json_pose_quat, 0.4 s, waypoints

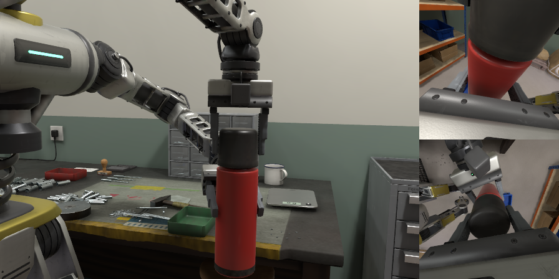R 388 156 1023, 0 -1 -100, 97 26 -1, 72. L 391 147 911, 37 -86 -35, -92 -39 1, 72. Camera 520 -464 1112, -28 95 -12, 96 29 1
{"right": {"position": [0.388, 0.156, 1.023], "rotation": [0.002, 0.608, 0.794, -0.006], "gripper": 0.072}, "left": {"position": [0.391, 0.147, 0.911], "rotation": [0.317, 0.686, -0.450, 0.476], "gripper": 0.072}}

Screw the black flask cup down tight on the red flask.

{"right": {"position": [0.388, 0.156, 1.021], "rotation": [0.003, 0.607, 0.795, -0.004], "gripper": 0.092}, "left": {"position": [0.390, 0.147, 0.914], "rotation": [0.316, 0.684, -0.450, 0.478], "gripper": 0.062}}
